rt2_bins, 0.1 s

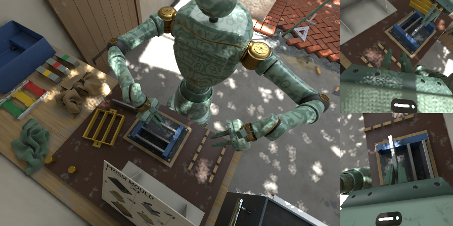R 567 -1 118, 0 61 -79, 100 0 0, 10. L 543 250 193, 42 -60 -68, -82 -57 -1, 24. Base. Camera 787 158 815, -38 -19 -91, -50 86 3

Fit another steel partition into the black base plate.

0 128 128 126 127 127 127 255 128 128 128 128 128 128 200 128 128 128
